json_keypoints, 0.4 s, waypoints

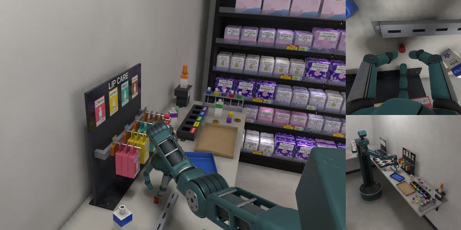R 524 427 59, -11 20 -97, -84 50 20, 30, tips 0 -23 152, 20 12 152, -20 11 152. Base. Camera -241 182 708, 88 23 -41, 28 -96 5
{"arm": {"points": [536.9, 402.3, 176.1, 544.6, 414.2, 54.4, 502.7, 438.9, 64.3], "thumb": [0.0, -23.2, 152.3], "index": [20.2, 11.7, 152.1], "middle": [-19.9, 11.5, 152.0]}, "base": [0.0, 0.0, 0.000]}

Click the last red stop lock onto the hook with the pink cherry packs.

{"arm": {"points": [536.2, 403.3, 140.6, 544.8, 414.5, 18.8, 502.6, 439.0, 28.3], "thumb": [0.0, -23.3, 152.3], "index": [20.3, 11.6, 152.0], "middle": [-19.8, 11.7, 152.0]}, "base": [-0.3, 0.0, 0.000]}
